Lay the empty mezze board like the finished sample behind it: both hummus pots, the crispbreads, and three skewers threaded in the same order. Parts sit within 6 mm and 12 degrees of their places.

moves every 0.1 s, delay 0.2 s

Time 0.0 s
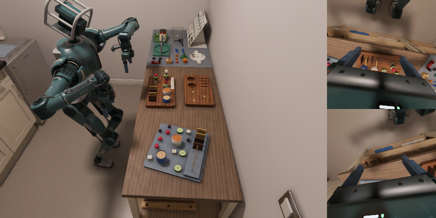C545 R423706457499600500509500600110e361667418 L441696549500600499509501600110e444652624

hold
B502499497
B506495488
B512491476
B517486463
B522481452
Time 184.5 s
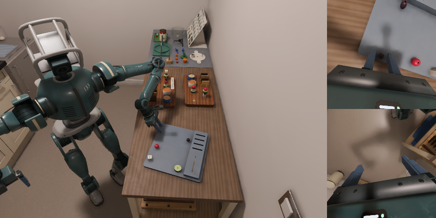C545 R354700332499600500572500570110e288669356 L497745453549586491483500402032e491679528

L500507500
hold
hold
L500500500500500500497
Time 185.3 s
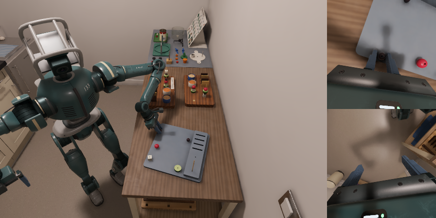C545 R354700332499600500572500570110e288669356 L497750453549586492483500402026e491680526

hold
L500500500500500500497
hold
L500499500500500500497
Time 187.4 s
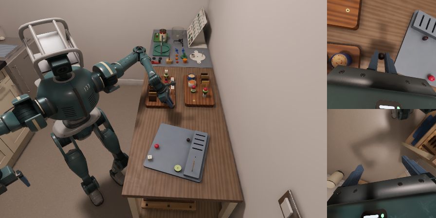C545 R354700332499600500572500570110e288670356 L517727491549587494488500401018e460676561

L525490548501498500500
L525489548500498500500e483503506
L526489549500498500500e488505504
L526490548500498500500
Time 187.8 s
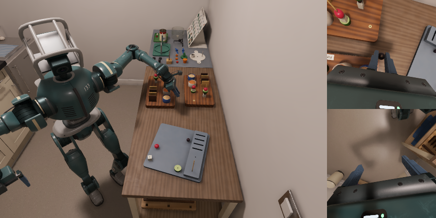C545 R354700332499600501572500570110e288670356 L528723513550587496491500400018e448676567

L526490548501498500500
L525489548501498499500
L525490546500498499500e506502498
L525493536e512503496
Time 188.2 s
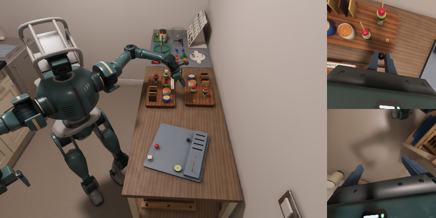C545 R354700332499600501572500570110e288669356 L539718534550587497494500400018e444676568

L523496524501499500500e514500495
L518499512e513499495
L512501504
L506501501
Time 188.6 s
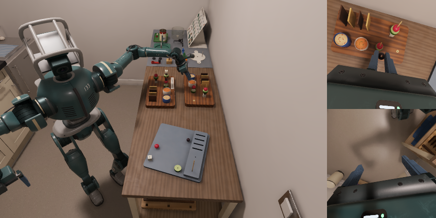C545 R354700332499600500572500570110e288670356 L549716548550587498496500400018e448677567

hold
hold
hold
L506500499
L513500499
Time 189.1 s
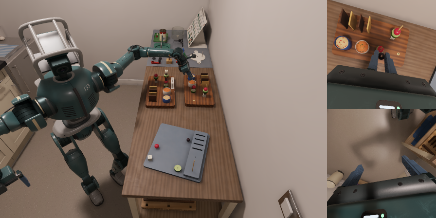C545 R354700332499600500572500570110e288669356 L551716548550587499496501400018e451677566

L516501499
L515501500
L509503500
L504504500
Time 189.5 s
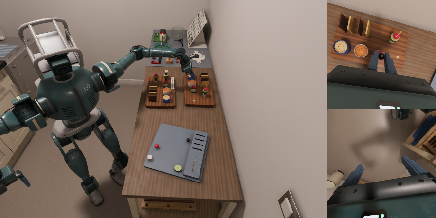C545 R354700332499600500572500570110e288669356 L556716548550587498496501400018e455676564

L501505500
L500505500
hold
L500501500
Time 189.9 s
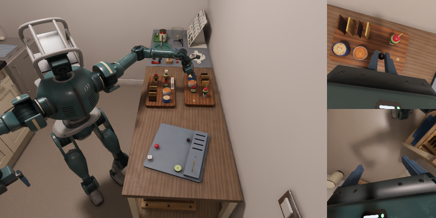C545 R354700332499600500572500570110e288669356 L559718548550587499496501400018e457676563

hold
hold
L500509500
L500518500
L500525500
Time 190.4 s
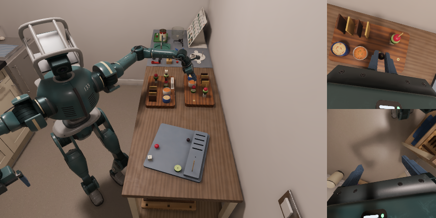C545 R354700332499600500572500570110e288669356 L559719548550586499496501400018e457676563

L500526500e499503500
L500520500e499504500
L500511499e499502500
L500505499e499500500
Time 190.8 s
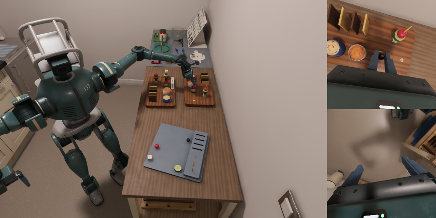C545 R354700332499600500572500570110e288670356 L558728548550587499496501400018e457676563

Le499501500
hold
hold
L500500501500500500513
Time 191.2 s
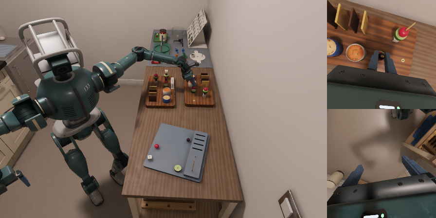C545 R354700332499600500572500570110e288669356 L559731548550586499496501400018e457677563

hold
hold
hold
L499499500
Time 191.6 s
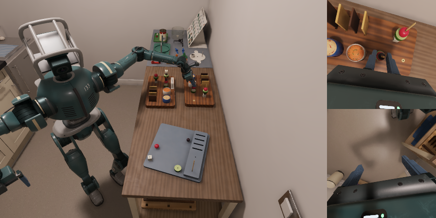C545 R354700332499600500572500570110e288670356 L559731548550586499496501400027e457677563

L492493500
L485487500
L479485498
L476489493
